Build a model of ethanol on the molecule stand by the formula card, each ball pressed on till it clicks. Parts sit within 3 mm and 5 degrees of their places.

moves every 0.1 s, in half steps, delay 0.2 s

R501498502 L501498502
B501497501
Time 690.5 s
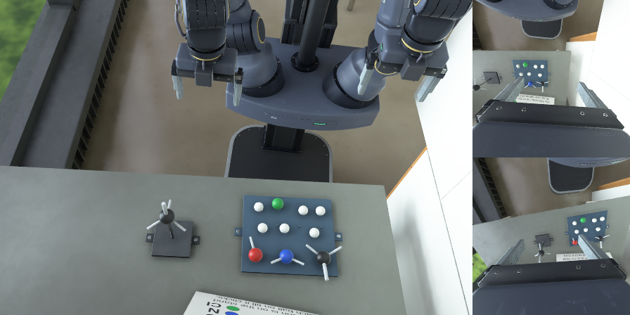C558 R491669391500600500599500488110e480611469 L584656386500600500599500488110e597607463

B502488502
L500500503 B504475504
B506464506
B508454508
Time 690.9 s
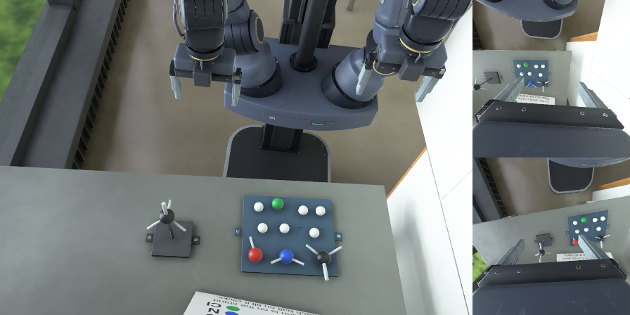C558 R487669391500600500599500488110e475611468 L580656386500600500599500488110e592607463

B510445510
B511440511
B512436512
B512435512
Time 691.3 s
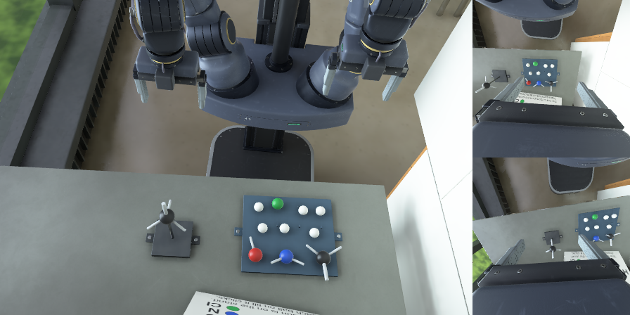C558 R467669387500600500600500491110e453611464 L560656385500600500600500491110e570607462

B512436512
R500500503 B510443510
B509447510
B508457508
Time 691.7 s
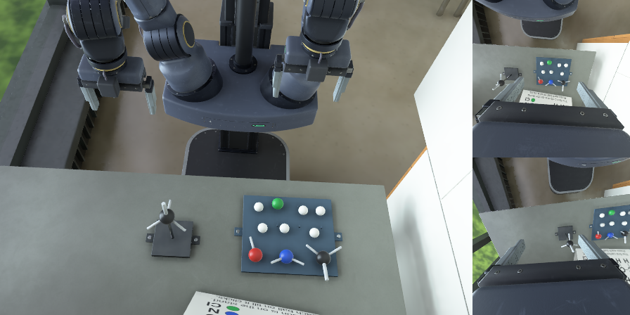C558 R442669382500600500600500494110e427611459 L535656384500600500600500494110e543607461

B506467506
B504479503
B501491501
hold
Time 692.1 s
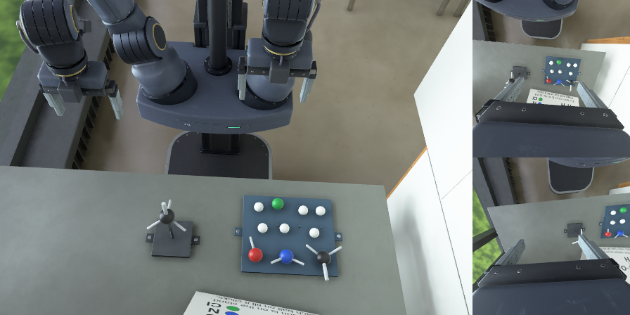C558 R429669379500600500600500496110e412611456 L522656382500600500600500496110e529607460

hold
hold
hold
R510506500496500501460 L507500502494498499500
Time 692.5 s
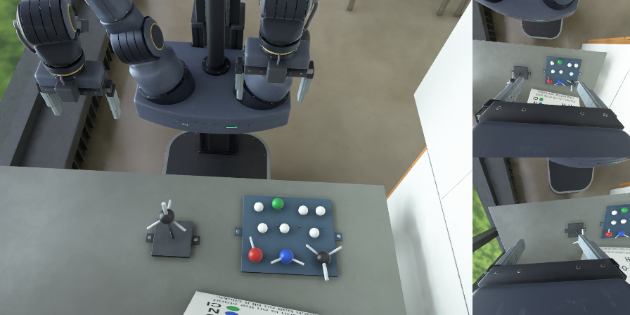C558 R429669380500600500600500496110e412611456 L522656382500600500600500496110e528607460

R522516496490500500460 L517502502490496500500
R541534491486500501460 L537506502482492499500
R558548487483500500500 L557512499476488495500
R572558483483500500500 L578516496474486495500
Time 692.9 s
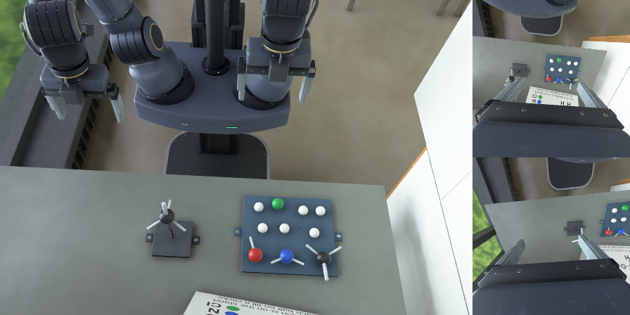C558 R433673378500600494600500496110e412611457 L525656382501600493600499500110e531607464

R578562481486500501460 L591516494475488497500
R583564480488498501460 L598514491476488498500e504506532
R586564480490498500470 L602514488478488497500e500506523
R583562480490500500500 L602514486479490496500e501502512
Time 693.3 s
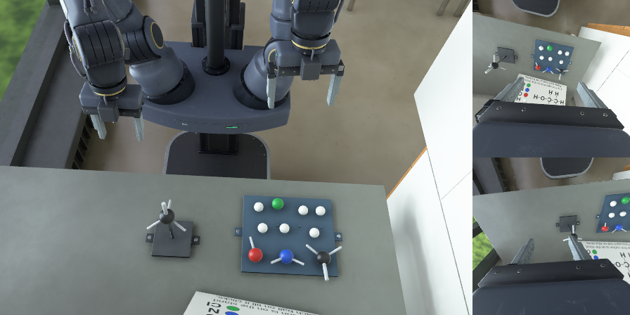C558 R449686374499599484600501496070e412611450 L544660381505597475600498509110e534608473

R581560481492500499500 L598514484479490496500
R584562482492500499500 L600512480476488495500
R584562482492500499500 L596512480475488497500
R584562482492500499500 L586510480474488495500
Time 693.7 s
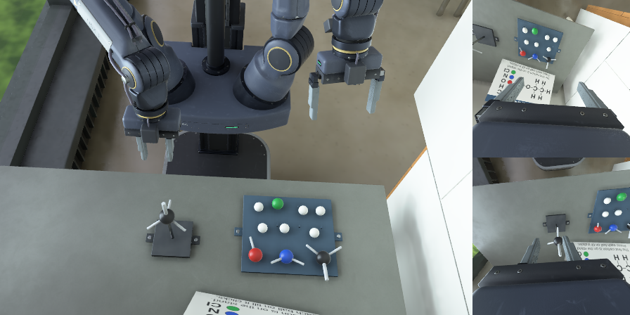C558 R467700370499598478600500496040e417613434 L565663377510591460598497518110e535608475

R581560481490500500500 L567506482474488495500
R584560482490500500500 L543502487479488496500
R584558482492500499500 L524500495486492498500
R583558480492500499500
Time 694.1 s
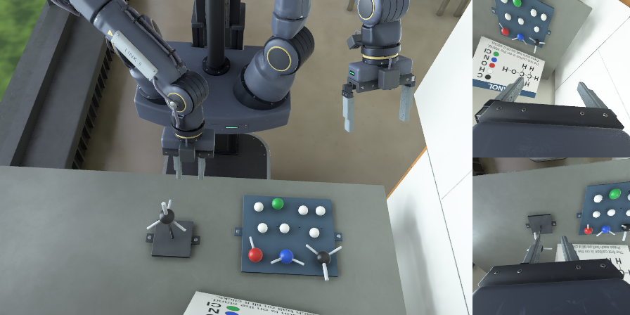C558 R485713366499596472600500496040e429616418 L580665373516583446596499526110e537608475

R581558481490500500500
R582558483490500500500 L497498502499500498500
R584560482490500500500e587542459
R581558481487500500500e587544466
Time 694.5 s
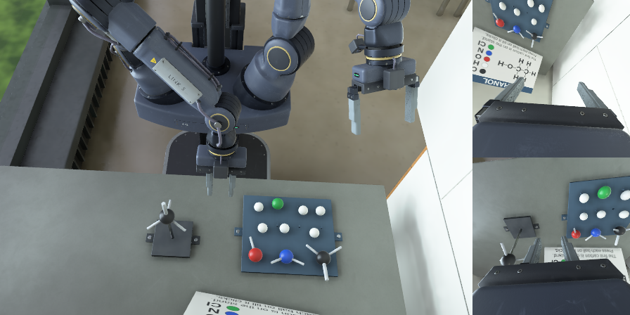C558 R503727362498594467600500496040e448623407 L581665373517581444596499528110e537608476

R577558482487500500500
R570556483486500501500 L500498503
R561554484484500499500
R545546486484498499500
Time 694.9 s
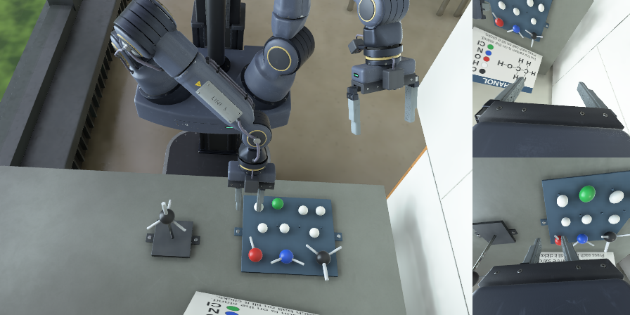C558 R520739358498591459600500496040e467633402 L581665373517581444596499528110e536608476

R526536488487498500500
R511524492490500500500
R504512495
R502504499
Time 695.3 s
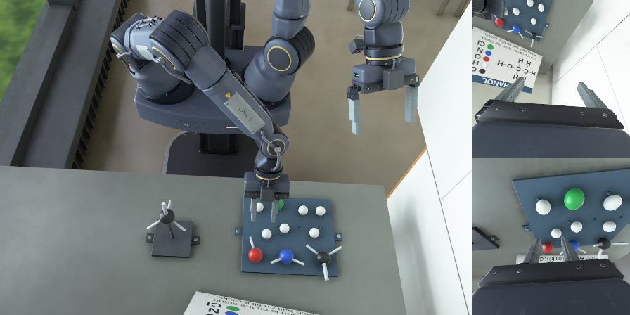C558 R527748355498587451600500497040e478639402 L581665373517581444596499528110e536608476

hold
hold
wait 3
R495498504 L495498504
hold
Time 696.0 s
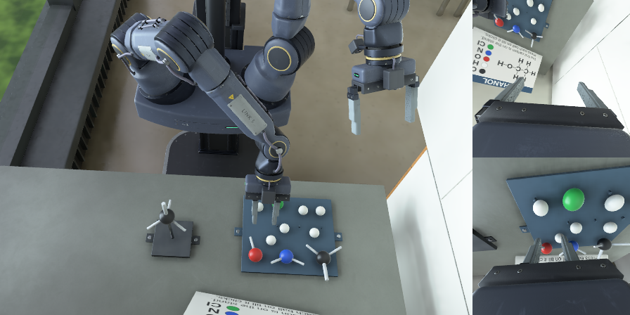C558 R527749355498587450600500497040e479639402 L581665373517581444596499528110e537608476

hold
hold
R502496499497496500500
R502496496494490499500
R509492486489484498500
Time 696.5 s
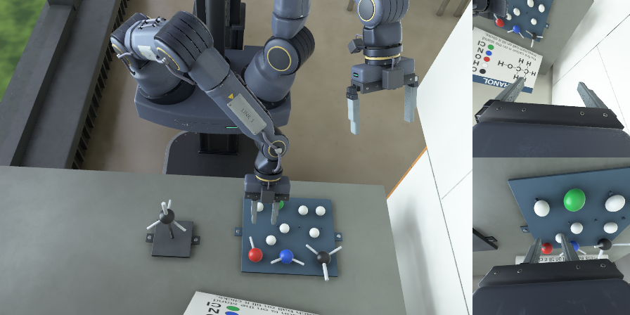C558 R527749355498587450600500497040e479639403 L581665373517581444596499528110e536608476

R516490475483478498500
R518494471482474499500
R517500472483476498500
R512502479489482498500
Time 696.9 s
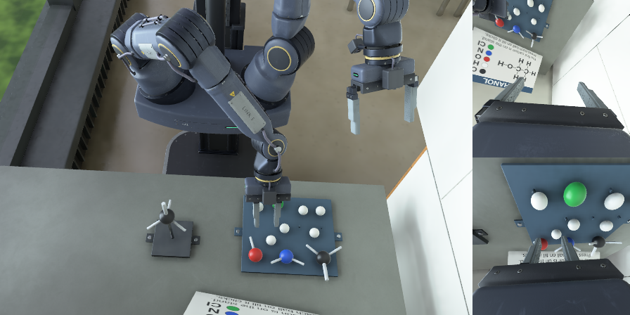C558 R530747351506582443599499510040e481639405 L581665373517581444596499528110e536608476

R507502490492488499500
R503500498494494499500
R498500501
hold
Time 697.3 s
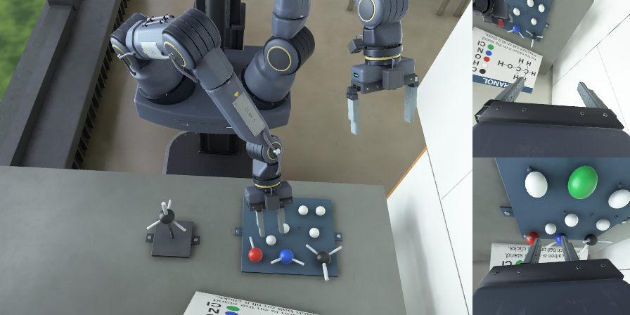C558 R532748347514577438598500522040e483640405 L581665373517581444596499528110e536608476

hold
R499508498
R501520494
R501530492
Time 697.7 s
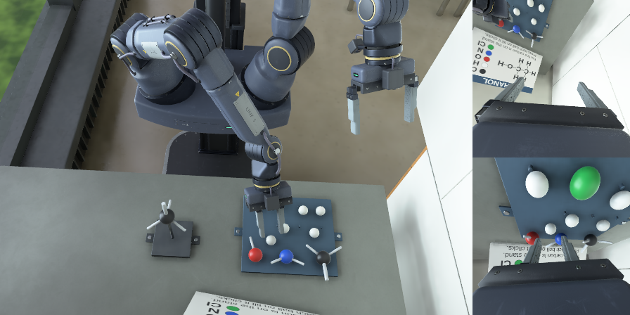C558 R532748347514577437597500522040e483640405 L581665373517581444596499528110e536608476

R501534492
R500526493
R499516496
hold
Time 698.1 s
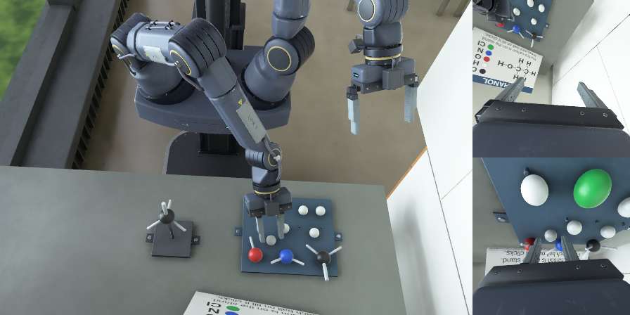C558 R533755345514577437598500522040e486646403 L581665373517581444596499528110e536608476

hold
R498498501
R498498501500500500460
hold
hold
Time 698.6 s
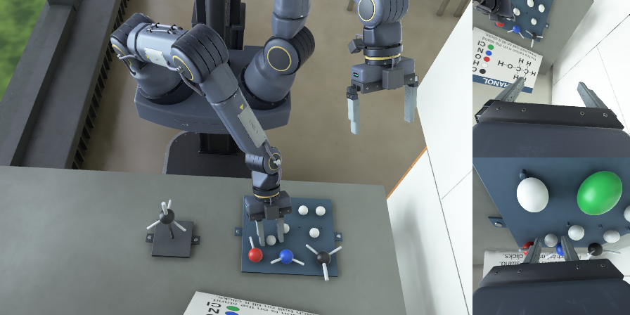C558 R533757344514577437597500522040e486646402 L581665373517581444596499528110e536608476

hold
hold
hold
hold
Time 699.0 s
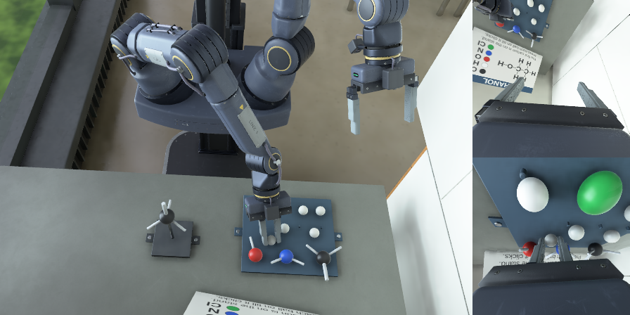C558 R533757344514577437597500522024e486646402 L581665373517581444596499528110e536608476

hold
R498492501503500498500 L497498502502504499460
R497482500508502494500 L497498502503512498460
R492464496514506489500 L498500501504522495460
R488450494522510486500 L497502500504528492500
R478436491528512484500 L496506498507532490460e526500495
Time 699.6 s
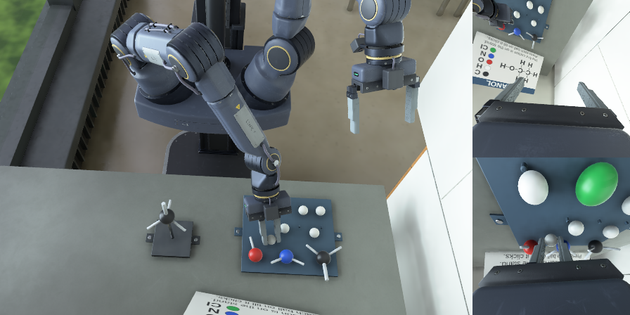C558 R532753344516579442598495520024e482643401 L581665373514582444598496519103e539608476

R472428489531512481500 L495510496507536490465
R460424487532512479500 L494514495507536490500
R452424486532512479500 L494518492507536490500
R440424483534514479500 L492526489507536490500
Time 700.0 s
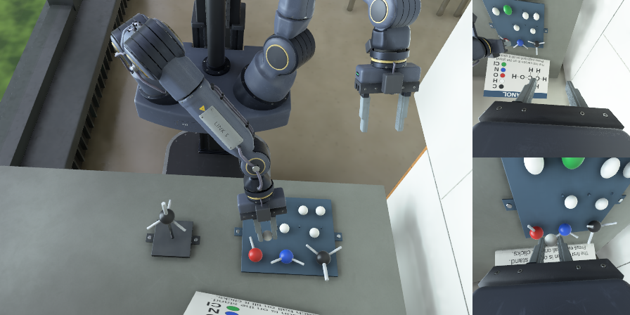C558 R527739341523588458597479508024e459638395 L580667371506584446599489494054e546608475

R431428482534514479500e377512483 L490532487507536490500
R421434482533512480500e383516491 L488536484507536490500
R411440482533512480500e392518499 L487542480507536490500
R407452483533514480500e402522504 L488546477508534491500
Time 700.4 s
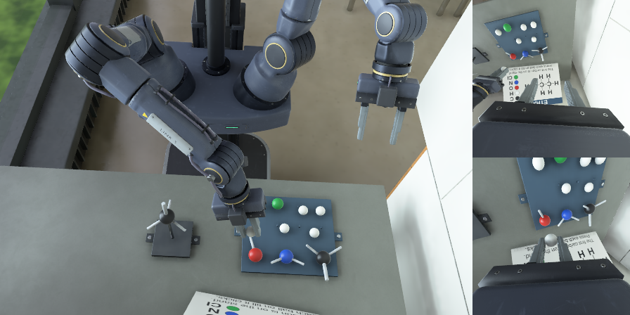C558 R513723337533592477593464492024e434639391 L578674368498587450593483466054e554608470

R402460484533514480500e410526508 L485550474508536491500
R398470487533514480500e418530507 L485556471507536490500
R397480490533514480500 L484560469507536490500
R397490493532514479500 L483562468507536490500
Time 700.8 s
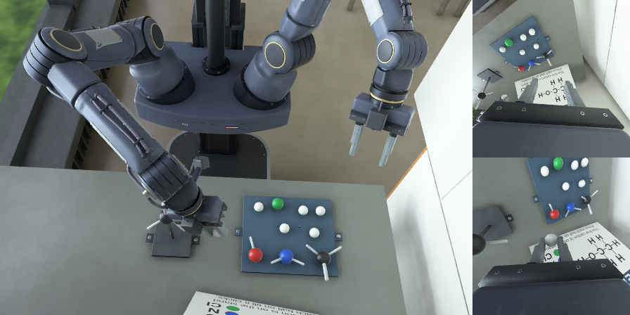C558 R493715333545589494586456474024e415644393 L576685362492590457579479443054e564609461

R404500495532512479500 L483564468507536490500
R405508497534512479500 L482568466507536490500
R413516501533512480500 L482566466507536490500
R422522504531514481500 L483564468506534491500
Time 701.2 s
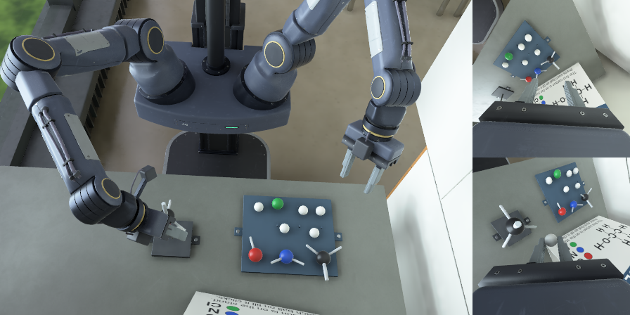C558 R471714331558581510575452454024e402652394 L572700355488593465559478422054e576613447

R428528507531514481500e463558498 L483566468506536491500
R440534510533512480500 L485566466507536490500
R450536513533512480500 L486566468507536490500
R464536515533514480500 L485560471507534490500
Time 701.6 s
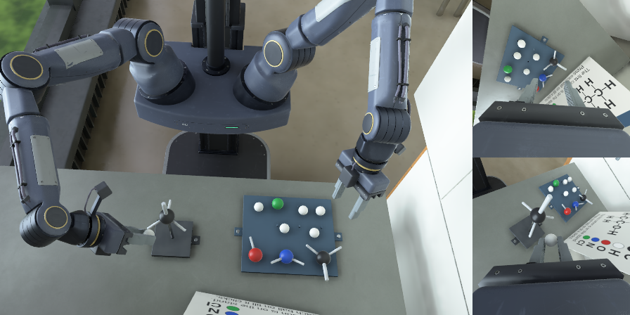C558 R456720332571568521562455436024e394663394 L569714347487596474535480408054e584621431

R473536518533514480500 L487558472507536490500
R484534519532512479500 L488554474507536490500
R494528519530512480500 L490550477506536491500e512546443
R503522518528512481500 L491544482506536491500e509544448
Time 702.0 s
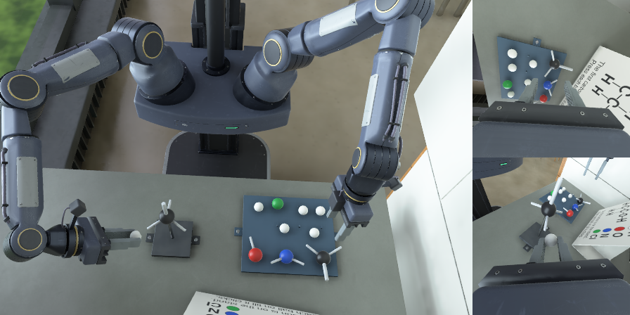C558 R450728335582550528549464421024e389675393 L566727340488598483508484402054e587630417

R510514517525512483500 L494542482507536490500e503542450
R511508514519508488500 L494538485507536490500e498538454
R507502510512504493500 L496536491507536490500
L498530494507534490500
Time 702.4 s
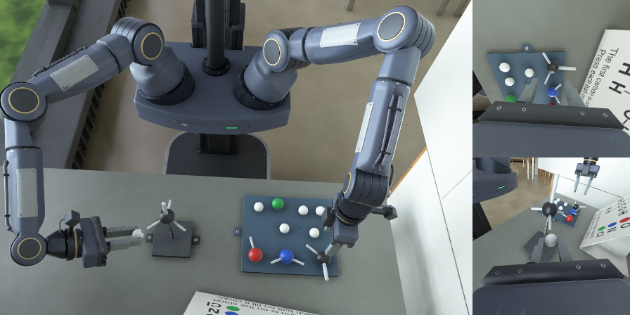C558 R451731338589535529539474412024e387682394 L564736336491599491480490403054e588639407

L499528496507534490500
L500526497506532491500
L500524500505530494500
L500516500504520495500
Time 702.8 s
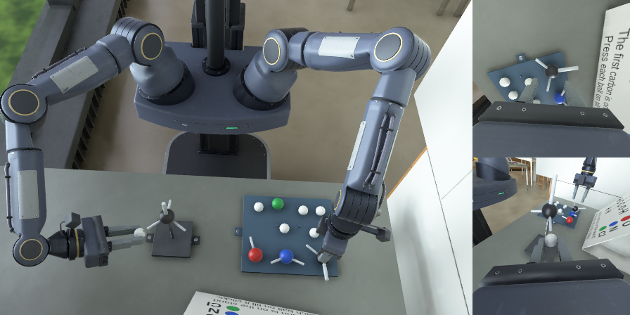C558 R452732339590533529538476411024e387683394 L564743335497600498456497410054e587644400

L498510501502510496500
L500504503500504497500
hold
hold
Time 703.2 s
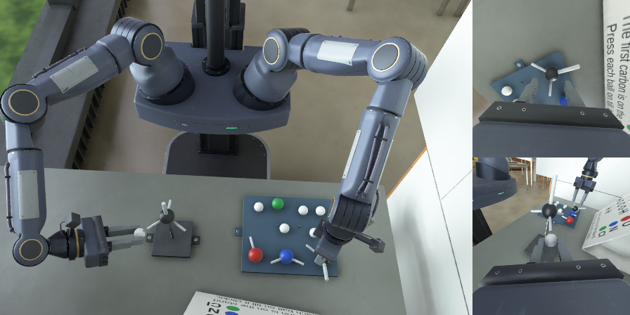C558 R452731339590533529538476411024e387683394 L564746335500600500447500415054e586646398

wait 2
R501500502
R502500503 L501498502
hold
R501498502500502500500
L501498502
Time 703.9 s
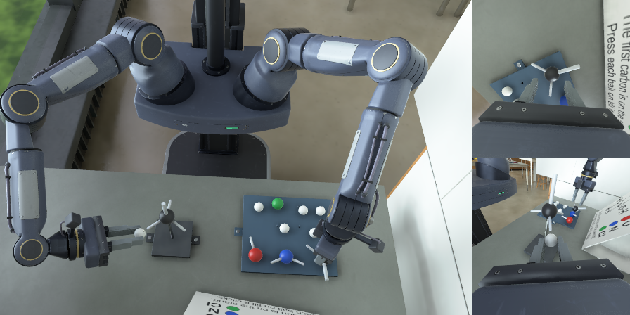C558 R452732339590533529538476411024e387683394 L564746335500600500447500415054e586646398

hold
R501498504 L501502502
R505496506 L501512502
R510494507 L500526500
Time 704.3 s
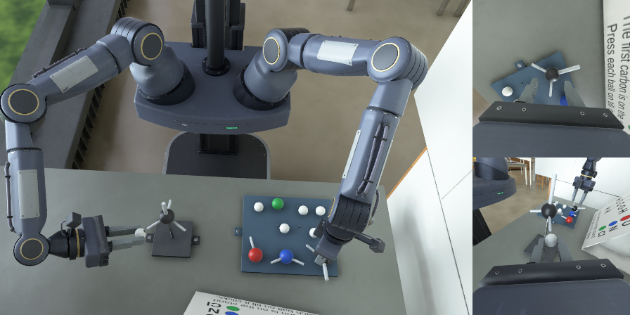C558 R452732339590533529538476411024e387683394 L564746335500600500447500415054e586646398

R513492508 L500540500
R514492509 L500546500
R517492512 L500538500
R520490513 L498522501
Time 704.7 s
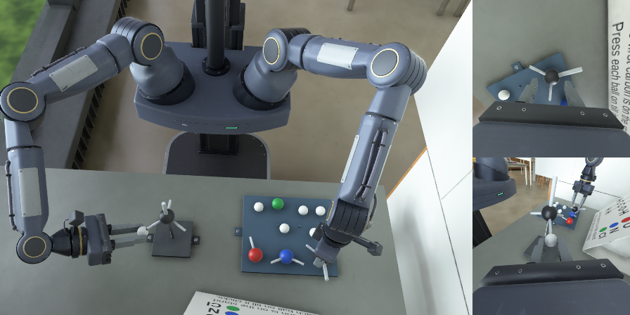C558 R454731340590533529538476411024e386681394 L564752334500600500447500415054e586651395

R521490514 L500508503
R525488516500498497500
R525488516
hold
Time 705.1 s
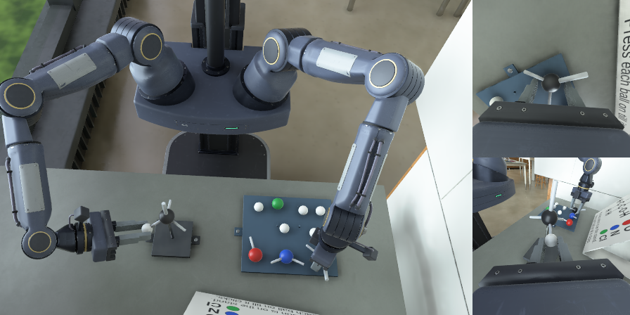C558 R456730341590535527537476410024e385679396 L564757334500600500447500415054e586652394

hold
hold
hold
hold
L504500502
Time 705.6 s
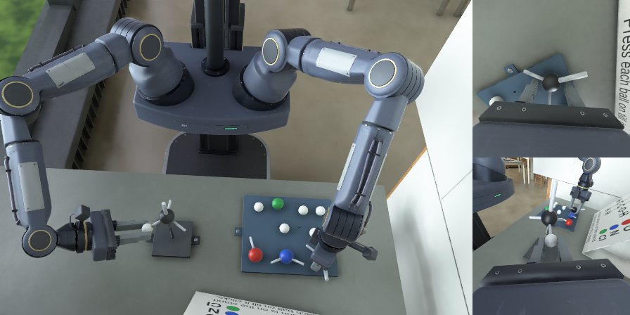C558 R456730341590535527536476410024e385678396 L564757334500600500447500415054e586652394

L505500504
hold
hold
hold
R510496507
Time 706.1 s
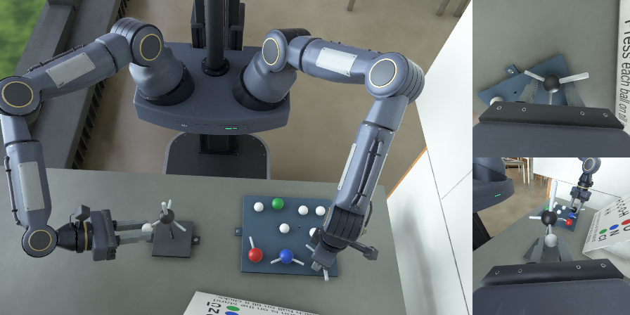C558 R456730341590535527536476410024e385678396 L564757334500600500447500415054e587652395

R498500501
R494502499
hold
L500500500
hold
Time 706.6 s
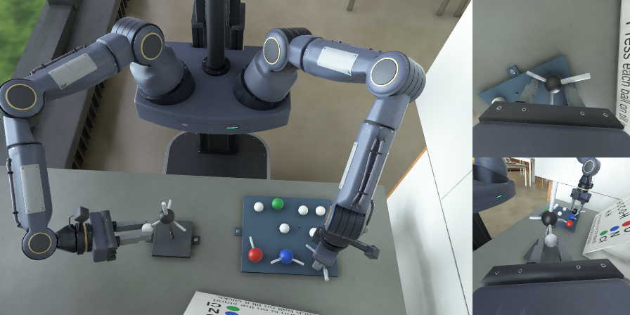C558 R456730341590532529537475410024e386681395 L565757335500600500447500415054e587652395

R494502499500498503516 L501498502500500500460
R494502499 L501498502500500500460
L498498501500500500460
R494502499 L498498501
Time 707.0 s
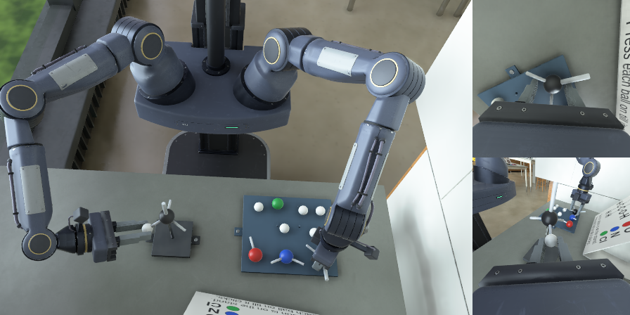C558 R456730341590532529538476411024e386681394 L565757335500600500447500415054e587652394

hold
L501498502498500501462
hold
L501498502500500500500
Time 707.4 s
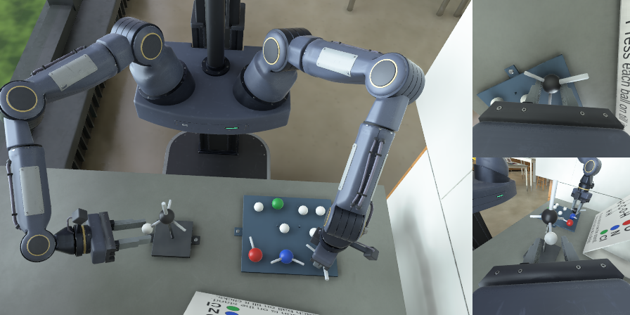C558 R456730340590533529538476411040e386681394 L564757334500600500447500415036e587652394

hold
hold
hold
hold
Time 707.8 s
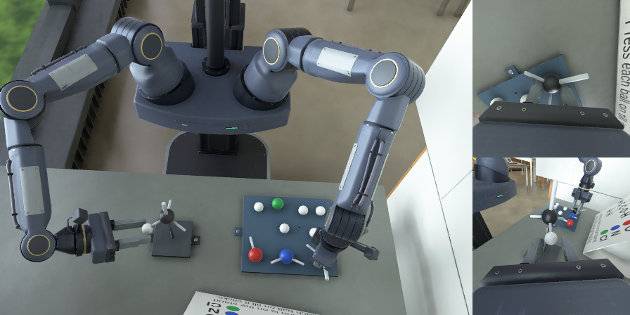C558 R456730341590533529538476411040e386681394 L564757334500600500447500415036e587652394

R496498498501504502500 L500494503500496500500
R491496494504508505500 L500488503500490500500
R483492490508514507500e490492510 L500482503500480500500
R479490486513520510500e488486514 L497480502500470500500
R479488478514526515500 L493480500500464500500
R481484474515528516500 L489478498500462500500
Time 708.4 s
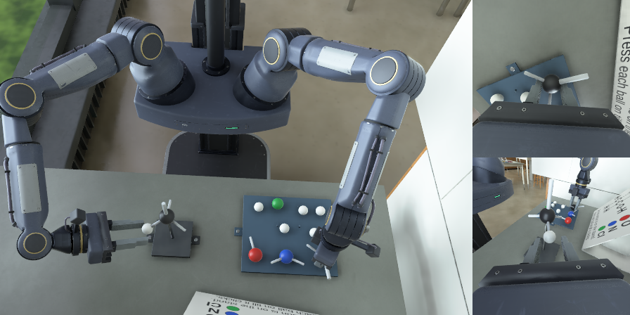C558 R453729339590535524532481407040e385678396 L565755334499600500456500410036e586650395

R479482476516530515500 L486476501500460500500
R476482475518530517500 L481476502500460500500
R473484478516530518500 L477476502500460500500
R471486482515528516500 L472474503500462500500
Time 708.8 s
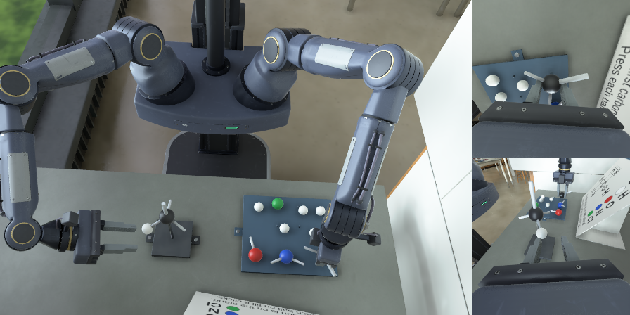C558 R449726333589544510513495401040e384670400 L562750334500600500484500401036e583646396

R465488487515528516500 L468474504500462500500
R461490492516528515500 L462472503500462500500e479484498
R456492498518530517500 L456468505500460500500e477484500
R452494506516530518500 L453466508500460500500
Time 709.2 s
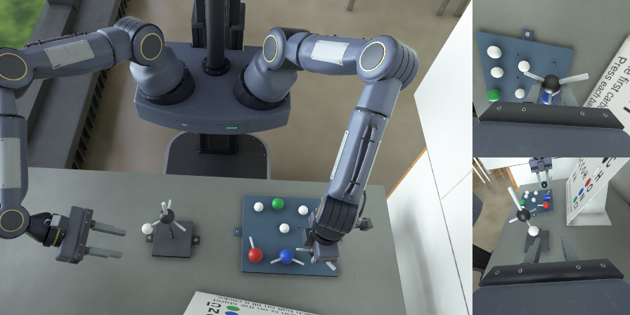C558 R442724329584554497492507401040e384661403 L556745334500600500512500401036e578642396

R452494513515528516500 L449466509500460500500
R452496519515528516500 L443464508500458500500
R454498525516530518500 L439464509500460500500
R459498531516528518500 L437462510500462500500
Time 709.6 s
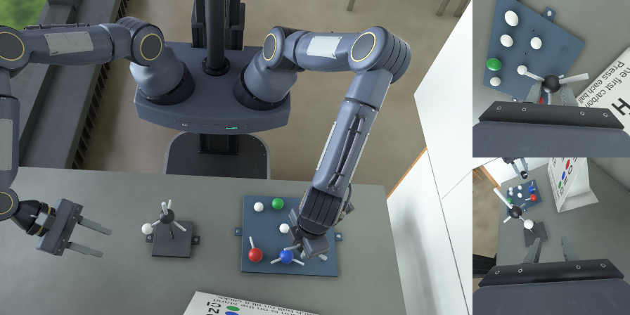C558 R432723330575565487470517406040e384651410 L545738336500600500541500409036e571637397

R465498534516528515500 L434460509500462500500
R469498536516528515500 L427458510501460502500
R475498534515528516500e516458528 L427458510501458502500
R483498528515524516500e518464521 L428460511500460500500
